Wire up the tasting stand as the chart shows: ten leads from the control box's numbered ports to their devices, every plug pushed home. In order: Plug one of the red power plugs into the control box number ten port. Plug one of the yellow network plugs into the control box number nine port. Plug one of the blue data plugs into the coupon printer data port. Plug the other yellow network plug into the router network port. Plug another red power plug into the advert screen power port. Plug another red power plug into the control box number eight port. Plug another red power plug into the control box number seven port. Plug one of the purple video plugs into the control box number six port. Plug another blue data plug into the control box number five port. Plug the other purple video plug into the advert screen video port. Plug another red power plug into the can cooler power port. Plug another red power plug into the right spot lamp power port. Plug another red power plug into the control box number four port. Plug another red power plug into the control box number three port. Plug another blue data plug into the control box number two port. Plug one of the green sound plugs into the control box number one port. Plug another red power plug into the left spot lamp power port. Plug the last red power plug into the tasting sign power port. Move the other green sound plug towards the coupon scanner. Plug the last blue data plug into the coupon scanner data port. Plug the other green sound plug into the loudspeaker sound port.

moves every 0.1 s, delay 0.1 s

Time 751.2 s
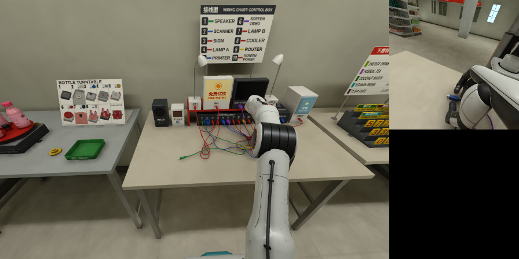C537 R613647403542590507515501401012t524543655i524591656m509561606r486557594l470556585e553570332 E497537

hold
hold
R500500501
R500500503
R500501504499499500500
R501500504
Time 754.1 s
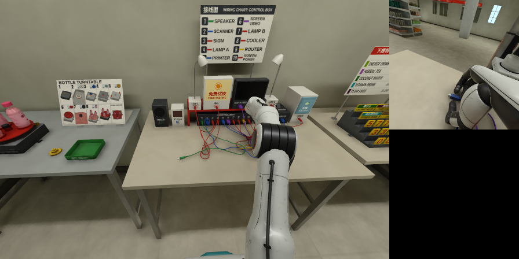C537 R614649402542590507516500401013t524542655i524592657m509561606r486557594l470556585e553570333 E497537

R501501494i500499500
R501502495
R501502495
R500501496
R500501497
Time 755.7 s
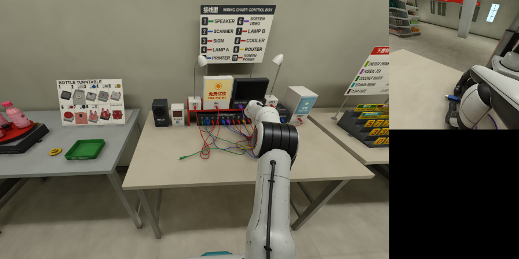C537 R613652399543590507515501401013t524542655i524591657m509561606r486557594l470556585e553568331 E497537

R500503499
hold
R500499499
Ri500501500
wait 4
Rt500502500i500497500
Rt500505500i500495500
hold
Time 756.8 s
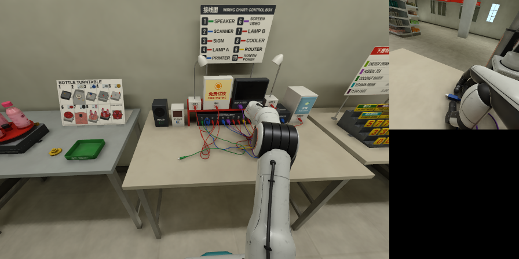C537 R613653399543590507515501401013t524543655i525591656m509561606r486557594l470556585e553568332 E497537

Ri501495500
Rt500502500i501495500
Rt500502500i501495500
Rt500502500i500495500
Rt500503500i500495500
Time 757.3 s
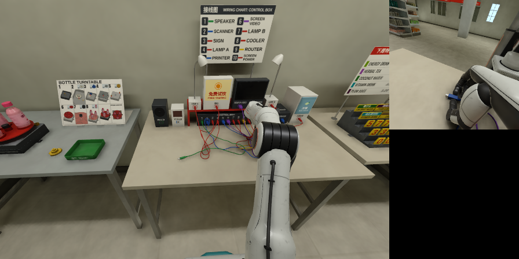C537 R613653399543590507515501401003t524548655i526584657m509561605r486557594l470556585e553568332 E497537

Rt500504500i500495500
Rt500504500i501495500
Rt500505497i501494496m500501498r500500498l500500499
Rt502512493i503488492m500500496r500500496l500500496
Rt503518490i504483488m500500495r500500496l501500496
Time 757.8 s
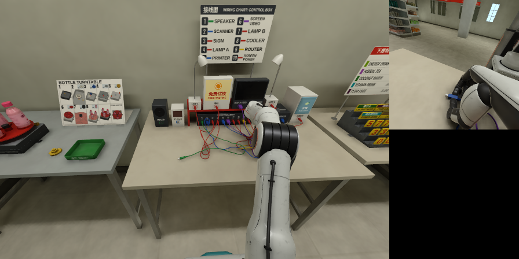C537 R613653399543590507515501401000t524551655i526579658m509561605r486557593l470556584e553568332 E497537

Rm500500495r500500496l501501496
Rt502514494i503486493m500500495r500500496l501501496
Rt501510496i502490495m500500496r500500496
Rt501508497i502492496m500500496r500501496l500501497
Rm500500496r500501496l500501497
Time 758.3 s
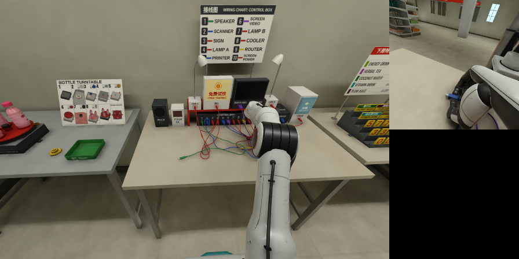C537 R613653399543590507515501401000t525552654i526578657m509562597r486557586l470557578e553568332 E497537

Rm500500496r500501496l500501497
Rm500500496r499501496l500501497
hold
Rm500501497r499502498l500501498
hold
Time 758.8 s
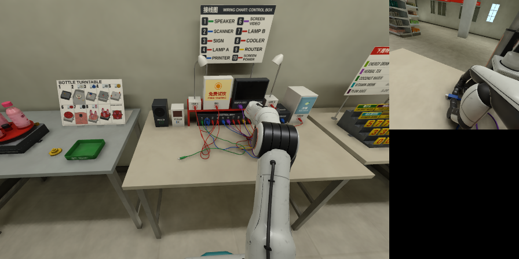C537 R613653399543590507515501401000t525552654i527578657m509562591r486558581l469558574e553568332 E497537

hold
Rm500501500r500502499
hold
hold
R500499499
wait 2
R494489500501498500500
R489479502502495501500
R485474502502490503500t502509496i501491495
R485476501502485505500t502511495i502489494
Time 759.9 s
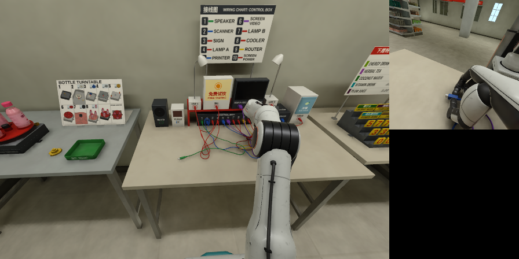C537 R611649400542590510518502402000t525552654i527578657m509564589r486561579l469559572e551565329 E497537

R485477501502483506500t502513494i502487493
R485477500502482507500t502514493i502486492
R484479500502481506500t502516492i502484490
R483478500502480506500t503518491i504482489
R483480500502481505500
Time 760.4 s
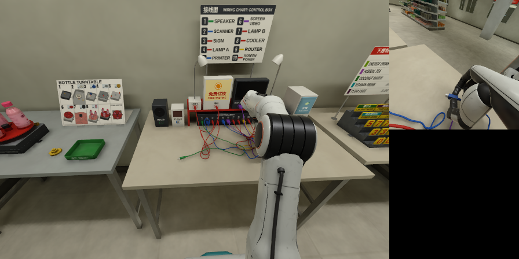C537 R603639401528593522545508411000t525552654i526578657m509564589r486561579l469559572e546551315 E497537

R483480501502481505500t503518491i502481489
R481482501503481504500i504481489
R480482501503480504500
R479484501503480503500
R478485501503480503500
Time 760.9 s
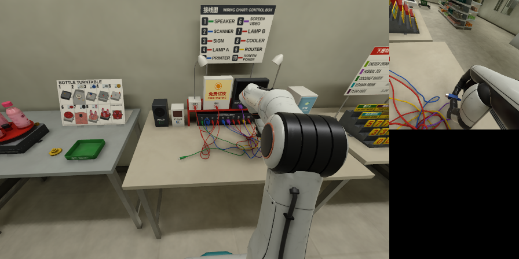C537 R592629403510594533573516434000t524552654i526578657m509564589r486561579l469559572e542542300 E497537

R477487502504480502500
R477488502504481502500
R476490502503481501500
R476491502503480501500
R475492503504480501500
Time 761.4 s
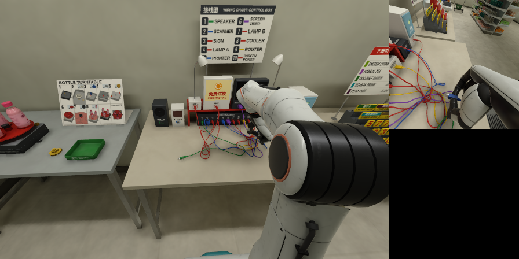C537 R577622405491592538593521470000t524552654i526578657m509564589r486561579l469559572e539537286 E497537

R475494503504480500500
R474496502504480499500
R473497502504480499500
R472499502504480499500
R472501502504480499500
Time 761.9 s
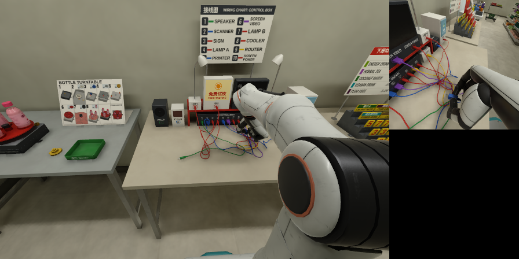C537 R562620407478590537597521509000t524552654i526578657m509564589r486561579l469559572e537535275 E497537

R472503501504481499500
R471504501504481498500
R471506501504481497500
R471508501505480497500
R471509501505481497500
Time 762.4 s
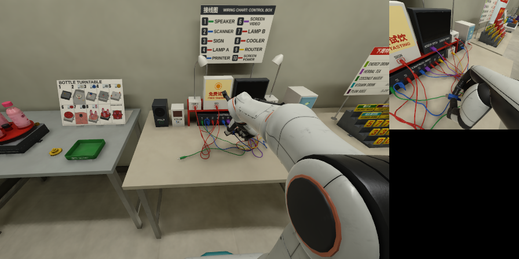C537 R546622408469589532588514545000t524552654i526578657m509564589r486561579l469559572e536535269 E497537

R470509501505481497500
R470510500505481497500
R470510500505482496500
R471509500504485497500
R474509500503488498500
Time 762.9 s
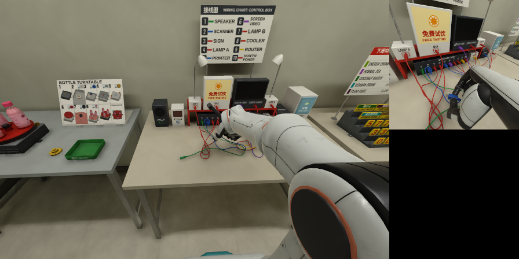C537 R529627408465590528567503574000t524552654i526578657m509564589r486561579l469559572e536534267 E497537

R484506500502493499500
hold
Rt503517492i503483490
Rt503513494i503487492m500501498r499501499l500501499
R500499500501500501500t502508497i500491495
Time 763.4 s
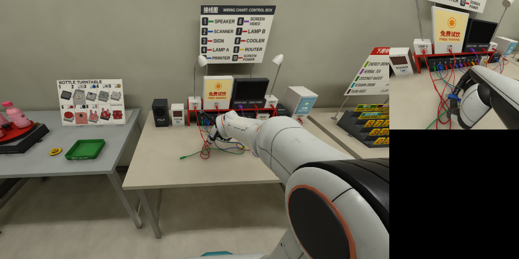C537 R521630408464590526557499582000t525552654i528578657m509564589r486561579l469559572e536534268 E497537

Rm500500499
Rl501500500
Rm500500501l501499501
hold
R496501500500498500500
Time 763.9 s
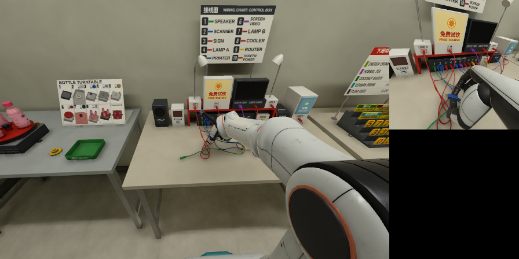C537 R521630408464589527557499582000t525551655i527578657m509564588r485561579l468560571e536534268 E497537

R488504503500494500500
R482505504500491499500
R480506504500491499500
R479506504500491500500t502511495i502489494
R479505505500490500500t502513494i502488493
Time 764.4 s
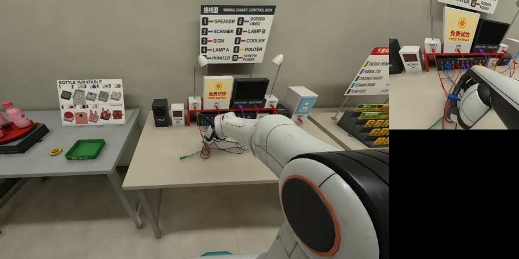C537 R514632410462590522548499588000t525551655i527578657m509564588r485561579l468559572e536535272 E497537

R480505505500491500500t502515493i502486491
R482506504500494500500t502516492i502484490
R483507503500495500500t503518491i504483489
R482506503500496500500t503517492
R483507504500496500500t503518491i498482489
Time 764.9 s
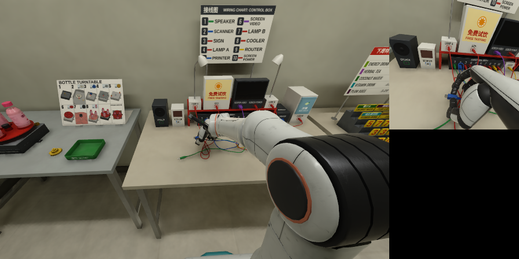C537 R503636412460590516534499594000t525552654i532578657m509564588r485561579l468559572e534536278 E497537

R483506504501495501500t503514493i503486492
R483506504500495501500t503510495i502489494m500500499l500501500
R483506504500496500500t503512494i502487493
R487505503500497500500t502509496i502491495l501500500
R494501500m500500501
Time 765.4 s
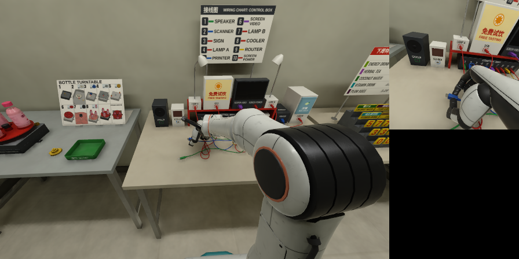C537 R494640414460591512526499596000t525551654i526578657m509564588r485561579l468560572e533537285 E497537

R499499499t502511495i502489494
Rt502509496i501491495
hold
hold
hold
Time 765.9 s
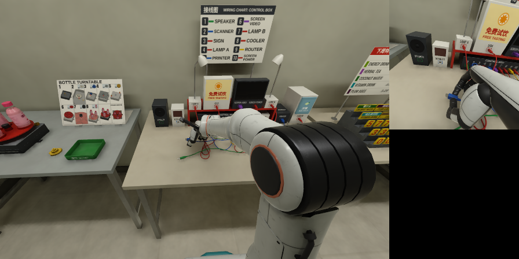C537 R492641415459591511525499597000t525551655i526578657m509564589r485561579l468560572e532537285 E497537

R502499499
hold
hold
hold
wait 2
R494501501500499499500
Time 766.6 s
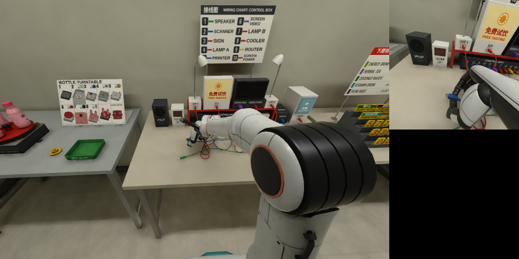C537 R493641415459591511525499597000t525551655i526578657m509564589r485561579l468560572e532537285 E497537

R487503502500498499500
R484505503
R485504502501498500500
R485504502501498500500
R485504502500498500500
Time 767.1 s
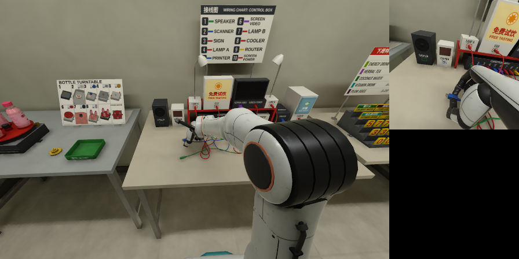C537 R486643416460591510523499597000t525551655i526578657m509564589r485561579l468560572e531538288 E497537

R485504502500498500500
R485504502
R485503502500498501500
R486503502
R492502501501499500500
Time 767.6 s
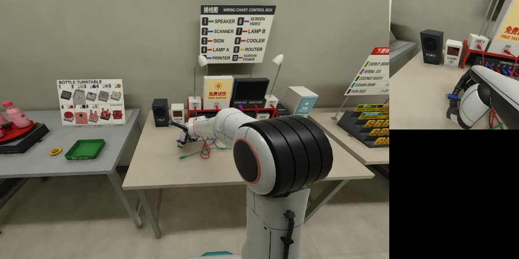C537 R479645417460591509520499598000t525551655i526578657m509564589r485561579l468560572e528540293 E497537

hold
R500498499
hold
R500499499
R498499499
